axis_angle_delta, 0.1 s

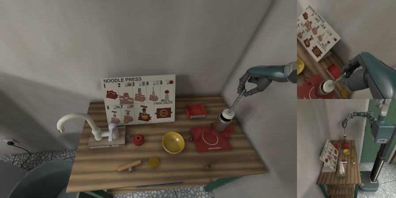R 457 -395 1184, 3 9 -100, 93 35 6, 2, tips 14 38 124, 24 56 127, 6 53 124, -10 43 56, -22 42 51. Base. Camera 130 -12 1542, 66 -4 -75, -7 -100 0

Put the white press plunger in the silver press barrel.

position: -0.1 0.2 -0.5; rotation: -0.12 -0.99 -0.03 0.1; gripper: 0.0; thumb: 0.4 1.1 -0.4; index: -0.2 -1.1 -0.4; middle: 0.0 -0.1 0.0; ring: 0.0 0.0 0.0; little: 0.0 0.0 0.0
base: 0.0 0.0 0.0
